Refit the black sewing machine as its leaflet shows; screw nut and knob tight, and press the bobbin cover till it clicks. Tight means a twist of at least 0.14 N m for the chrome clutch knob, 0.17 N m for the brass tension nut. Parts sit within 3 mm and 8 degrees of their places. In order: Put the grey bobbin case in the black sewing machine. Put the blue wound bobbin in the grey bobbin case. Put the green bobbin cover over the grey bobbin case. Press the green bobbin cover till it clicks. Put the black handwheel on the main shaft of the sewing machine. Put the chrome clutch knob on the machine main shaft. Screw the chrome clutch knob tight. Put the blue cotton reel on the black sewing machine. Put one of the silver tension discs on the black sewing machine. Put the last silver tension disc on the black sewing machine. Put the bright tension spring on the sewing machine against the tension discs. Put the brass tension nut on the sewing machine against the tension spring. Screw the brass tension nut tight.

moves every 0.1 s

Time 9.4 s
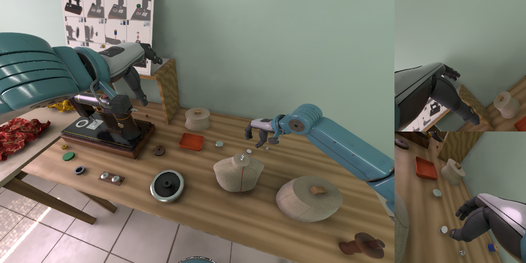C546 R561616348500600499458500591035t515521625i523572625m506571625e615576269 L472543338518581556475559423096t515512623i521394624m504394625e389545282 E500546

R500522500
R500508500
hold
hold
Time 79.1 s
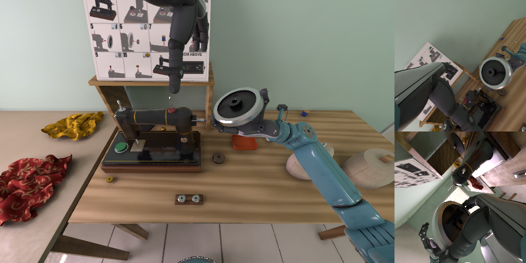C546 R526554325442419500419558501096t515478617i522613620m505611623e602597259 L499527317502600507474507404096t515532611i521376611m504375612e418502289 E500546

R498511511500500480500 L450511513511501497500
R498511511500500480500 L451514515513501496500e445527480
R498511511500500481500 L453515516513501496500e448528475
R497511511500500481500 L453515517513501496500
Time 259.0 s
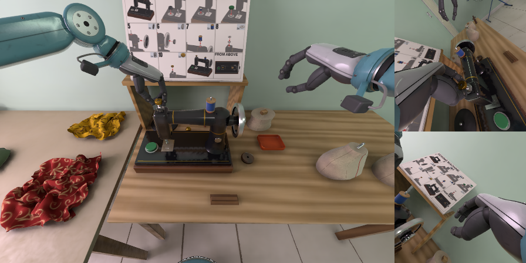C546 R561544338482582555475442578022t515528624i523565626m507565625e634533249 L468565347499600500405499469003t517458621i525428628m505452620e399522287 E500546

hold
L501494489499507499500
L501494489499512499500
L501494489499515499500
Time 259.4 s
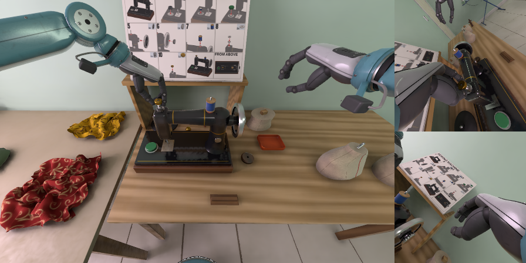C546 R561544338482582555475442578022t515528624i523565626m507565625e634533249 L468565347499600500403499475003t517458621i525428628m505452620e400523287 E500546

L501494489500515499500
hold
L501494488500506500500
hold
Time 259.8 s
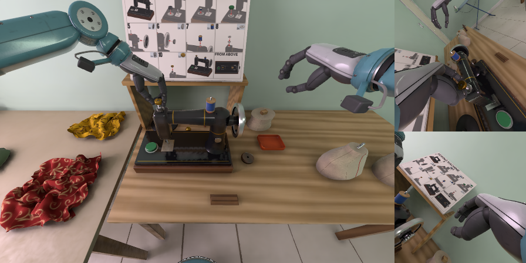C546 R561544338482582555475442578022t515528624i523565626m507565625e634533249 L468565347499600500401499485003t517458621i525427628m505453620e402524289 E500546

hold
L501494488t500494498i499514498
L502494489t501500500i500501500m500500499
L504494490t500501500i500499500m500499500
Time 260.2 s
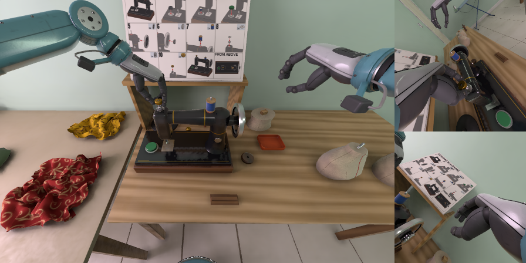C546 R561544338482582555475442578022t515528624i523565626m507565625e634533249 L468565347499600500401499486004t517458621i525426628m505452620e402524289 E500546

L505495491t500502500i499499499m500498500
L506496492t500502500i499500499m500497500
L507496492t500503500i499499499m500496500
L507496493t499512502i499497499m501484504
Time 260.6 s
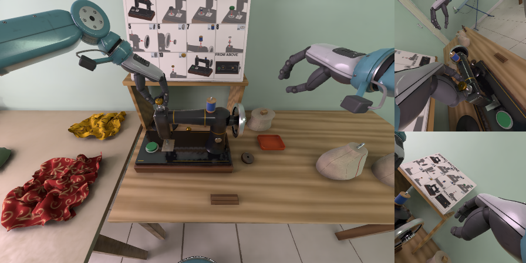C546 R561544338482582555475442578022t515528624i523565626m507565625e634533250 L469565347499600500401499486008t517461621i524424627m505451619e403524290 E500546

L507496494t499517502i499497498m501474505
L508497495t498515503i500501499m502471506
L507499495i500504499m503474503
Lt499504501m502491502e501497500
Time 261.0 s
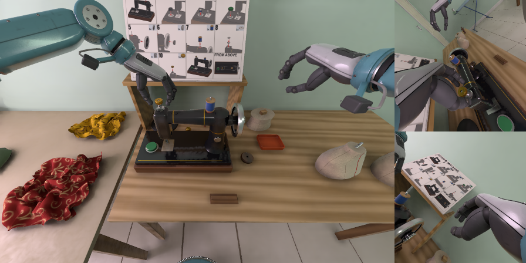C546 R561544338482581555475442577022t515528624i523565626m507565625e634533251 L471564347499600500401499488041t515478624i524425625m507419625e404524292 E500546

L499498501t500502500m500504501
L500486501i500501500m499509500
L500475500
L496473499501497499500
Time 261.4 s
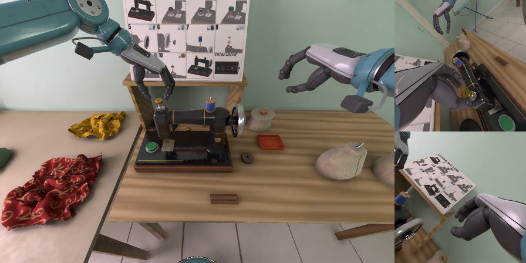C546 R561544338482581555475442577022t515528624i523565626m507565625e634533250 L471559347499600500401499488038t515479624i524426625m506426625e405521291 E500546

L492477498502494497500
L489484497504489495500e478494484
L488490496506486493500e473496479
L487494496506484493500
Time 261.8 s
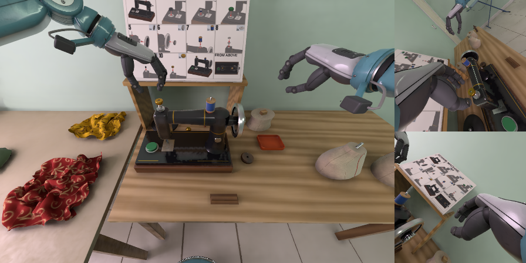C546 R561544338482581555475442577022t515528624i523565626m507565625e634533250 L467552346507600507404509472038t515479624i524426625m506427625e397519285 E500546

L485496496506484492500
L485496495506484492500
L485496494506484493500
L486496495506485493500
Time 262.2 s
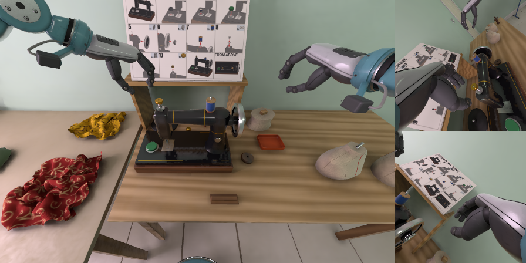C546 R561544338482581555475442577022t515528624i523565626m507565625e634533250 L461550344513598517414520454038t515479624i524426625m506427625e386520275 E500546

L486495496506485492500
L485496495506484492500
L485496495506484493500e485501476
L486496495506485493500e486501476
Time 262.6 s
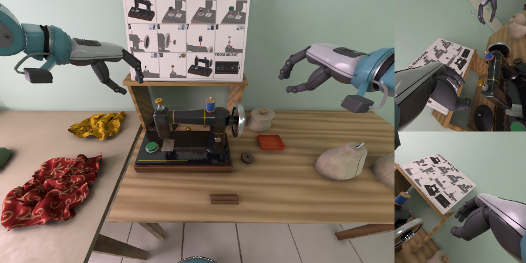C546 R561544338482581555475442577022t515528624i523565626m507565625e634533250 L455548343519593531431535437038t515479624i524426625m506427625e378521265 E500546

L487496495506485493500
L486496495506484493500
L486497495506484492500
L486496495506484492500
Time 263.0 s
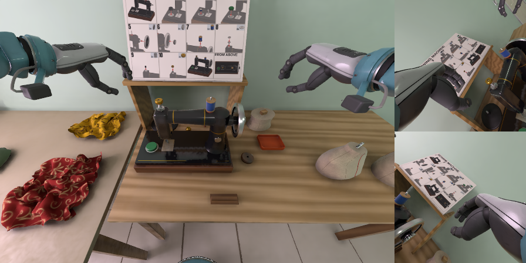C546 R561544338482581555475442577022t515528624i523565626m507565625e634533250 L449546341521588544451548427038t515479624i524426625m506427625e373524256 E500546

L487496495506484493500
L487496496506484493500
L487497496506485493500
L492497497504490495500
